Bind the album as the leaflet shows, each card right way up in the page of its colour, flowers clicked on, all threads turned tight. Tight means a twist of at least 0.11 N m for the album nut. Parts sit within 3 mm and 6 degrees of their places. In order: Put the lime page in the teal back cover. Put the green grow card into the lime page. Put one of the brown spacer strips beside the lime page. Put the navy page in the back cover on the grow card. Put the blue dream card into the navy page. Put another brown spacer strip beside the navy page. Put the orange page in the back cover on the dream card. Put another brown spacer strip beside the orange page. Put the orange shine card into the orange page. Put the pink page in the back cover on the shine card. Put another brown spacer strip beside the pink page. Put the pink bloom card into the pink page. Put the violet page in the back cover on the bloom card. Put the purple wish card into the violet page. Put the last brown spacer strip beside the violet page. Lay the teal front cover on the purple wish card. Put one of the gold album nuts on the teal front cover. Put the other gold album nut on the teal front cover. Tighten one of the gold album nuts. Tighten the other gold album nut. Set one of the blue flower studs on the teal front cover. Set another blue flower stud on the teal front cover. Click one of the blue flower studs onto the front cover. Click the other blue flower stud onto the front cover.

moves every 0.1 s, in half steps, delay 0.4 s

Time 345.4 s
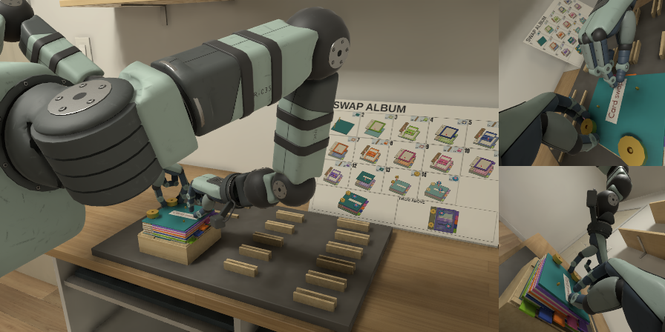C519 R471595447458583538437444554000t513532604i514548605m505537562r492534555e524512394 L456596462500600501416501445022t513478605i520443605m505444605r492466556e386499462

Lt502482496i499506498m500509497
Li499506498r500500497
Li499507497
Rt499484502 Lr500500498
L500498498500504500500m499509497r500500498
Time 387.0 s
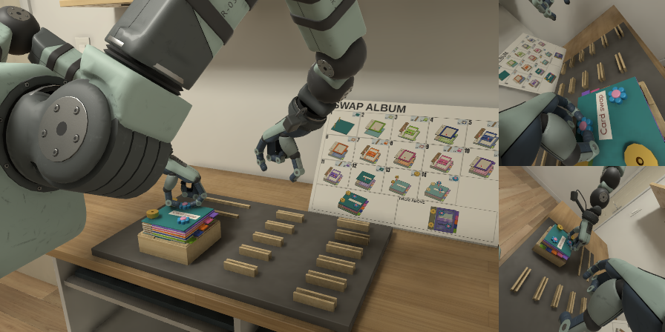C519 R514569431499600501431499572041t513503598i513576598m505537562r491534555e511474370 L464599458496599491401495490010t514478590i515446591m505463555r492465549e386505464

L498502500
L498504500
Li500504498m500500499r500500499
Lt500498499
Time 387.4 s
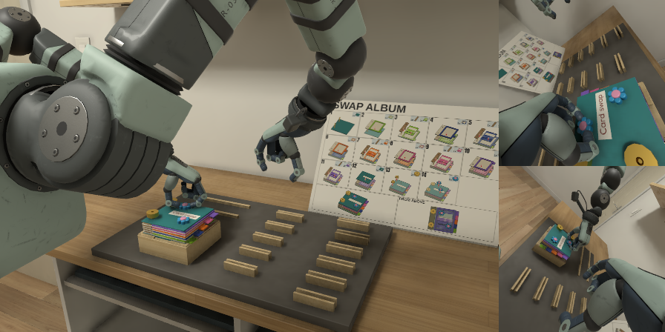C519 R514569431499600501431499572041t513503598i513576598m505537562r491534555e511474370 L464599458495599489401494490010t514478590i515446591m505463556r492465550e387505464

hold
Lm500499499r500500499
hold
Lt500499500i500502500m500500499
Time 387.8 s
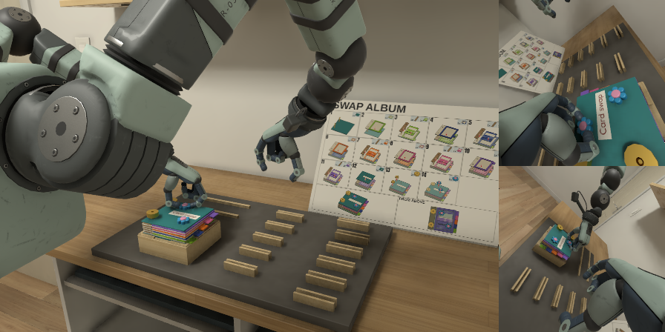C519 R514569431499600501431499572041t513503598i513576598m505537562r491534555e511474370 L464599458495599489401494490010t514478590i515446591m505463556r492465550e387506464

L498500500t500501500i500501500m500501501r500500501
Li500499500
hold
Lt499501500i500498500
Lt499502500i500498500
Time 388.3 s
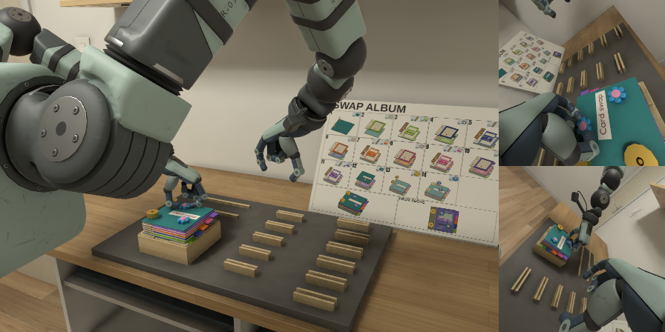C519 R514569431499600501431499572041t513503598i513576598m505537562r491534555e511474370 L464599458495599489401494490011t514478591i515446591m505462554r492465548e387506464

L498490498t499505500i500496500
L498476498500498498500t499505500
L504474502504490498500t499503500
L510484505508480499500t500499500i499498500m500500503r500501503
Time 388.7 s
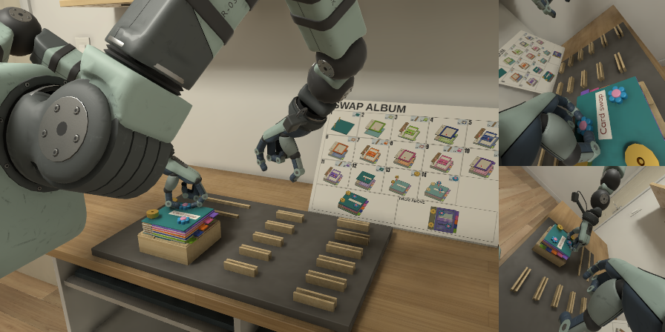C519 R514569431499600501431499572041t513503598i513576598m505537562r491534555e511474370 L464599458495599489401494490012t514479591i515445591m505463556r492465550e387506464

L516492505510474497500m500500505r500501504
L516496505512470497500m500500505r500501504
L512500505512472499500m500500504r500501503
L506502500510480499500
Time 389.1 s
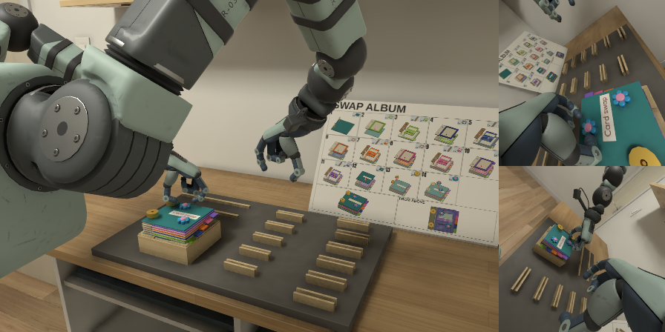C519 R514569432499600501431499572041t513503598i513576598m505537562r491534555e511474370 L464596458496599490401495486019t513484591i515441591m505463556r492465550e386503463

L502502500506488498500
Lr500500501
hold
hold
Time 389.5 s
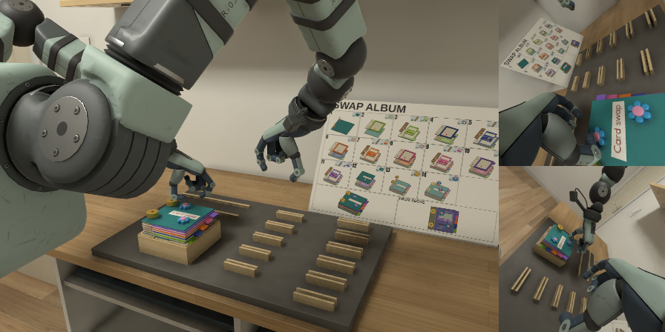C519 R514569431499600501431499572041t513503598i513576598m505537562r491534555e511474370 L468595460499600498406498466018t513482591i514440591m505464561r492466554e392501461

hold
hold
hold
L496500500
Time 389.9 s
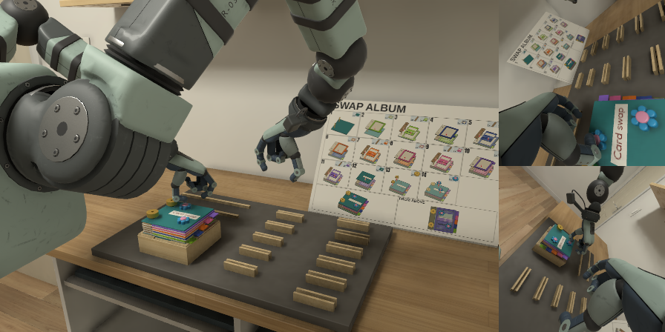C519 R514569431499600501431499572041t513503598i513576598m505537562r491534555e511474370 L469596460500600500408500461018t513482591i514440591m505464562r492466555e394501460

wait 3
L498500498
L498504498502500500500
L498508498
L498510498
L498510498
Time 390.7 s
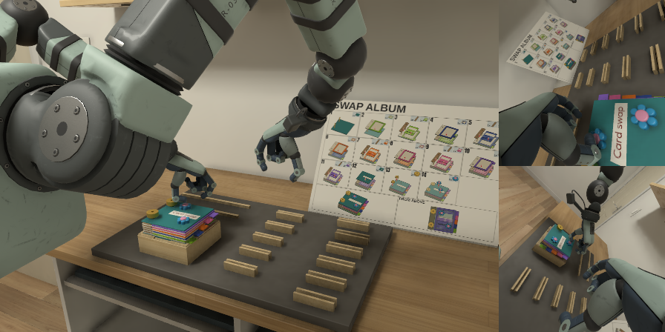C519 R514569431499600501431499572041t513503598i513576598m505537562r491534555e511474370 L468596460500600500408500461018t513482591i514440591m505464562r492466556e393501460

L496512500
L496516500
L496520500t501501502
L496524500t501502503
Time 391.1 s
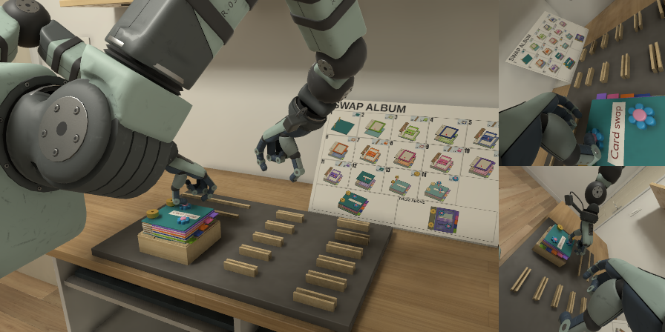C519 R514569431499600501431499572041t513503598i513576598m505537562r491534555e511474370 L469597460500600501408500461017t513482590i514440591m505464562r492466556e394502461

L496528502
L498532502
L498536500t502503505
Lt502504505
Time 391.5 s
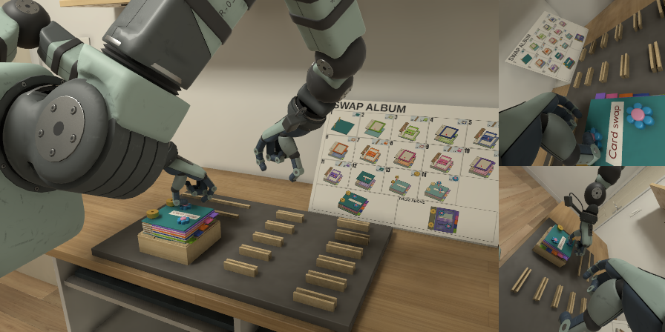C519 R513569431500600501431499572041t513503598i513576598m505537562r491534555e511474370 L468598460500600501408500461016t513480588i514440591m505464562r492466556e395502461

L500502502t502504506
Lt502505507
Lt502505505
hold
